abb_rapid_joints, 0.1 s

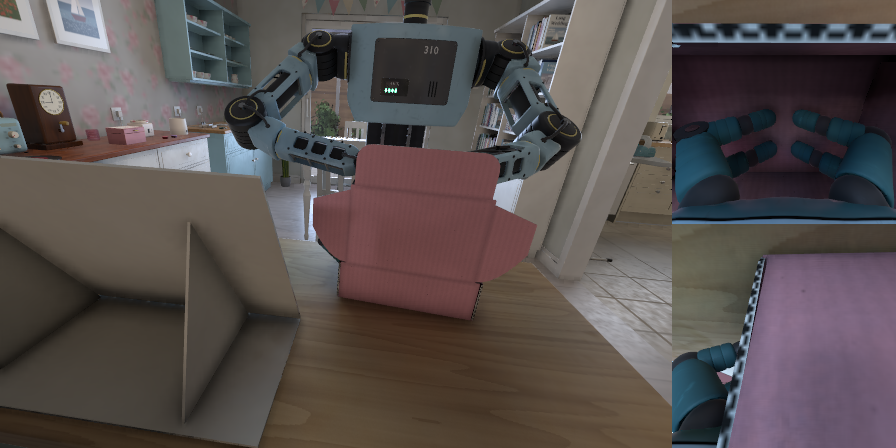R joints 46 37 -87 110 13 -83 1, 458 -123 19, 56 -14 -81, 18 98 -4, 13, tips 19 -17 107, 19 12 105, -19 7 107, -19 -16 105. L joints 53 11 -77 72 54 -83 -40, 466 16 -5, 0 0 -100, 16 99 0, 13, tips 19 15 109, 19 -15 109, -19 -14 109, -19 15 109. Torso joints 758. Base. Camera 958 -128 323, -92 -4 -38, -7 100 5
T_ROB_R: MoveAbsJ [45.9,36.5,-86.6,110.2,12.8,-82.7,1.0], vmax, fine, tool0;
T_ROB_R: g_MoveTo 12.7;
T_ROB_R: Set_thumb [18.5,-16.9,106.8];
T_ROB_R: Set_index [18.6,12.0,104.6];
T_ROB_R: Set_middle [-18.6,6.7,106.8];
T_ROB_R: Set_ring [-18.6,-15.6,105.5];
T_ROB_L: MoveAbsJ [52.8,10.9,-76.6,72.2,53.8,-83.4,-40.4], vmax, fine, tool0;
T_ROB_L: g_MoveTo 13.5;
T_ROB_L: Set_thumb [18.6,14.9,109.0];
T_ROB_L: Set_index [18.6,-14.7,109.0];
T_ROB_L: Set_middle [-18.6,-14.5,109.1];
T_ROB_L: Set_ring [-18.6,14.9,109.0];
Set_torso [758.0];
Set_base [0.0,0.0,0.0];

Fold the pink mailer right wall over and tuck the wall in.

T_ROB_R: MoveAbsJ [45.2,36.7,-87.4,109.0,11.3,-81.1,1.7], vmax, fine, tool0;
T_ROB_R: g_MoveTo 11.2;
T_ROB_R: Set_thumb [18.5,-15.6,105.2];
T_ROB_R: Set_index [18.6,10.7,104.6];
T_ROB_R: Set_middle [-18.6,-0.2,102.0];
T_ROB_R: Set_ring [-18.6,-12.4,103.5];
T_ROB_L: MoveAbsJ [52.4,10.7,-76.9,71.1,53.7,-82.8,-40.8], vmax, fine, tool0;
T_ROB_L: g_MoveTo 17.7;
T_ROB_L: Set_thumb [18.6,18.4,112.5];
T_ROB_L: Set_index [18.6,-15.6,110.1];
T_ROB_L: Set_middle [-18.6,-14.6,111.1];
T_ROB_L: Set_ring [-18.6,16.5,110.9];
Set_torso [756.0];
Set_base [-0.1,0.0,0.0];
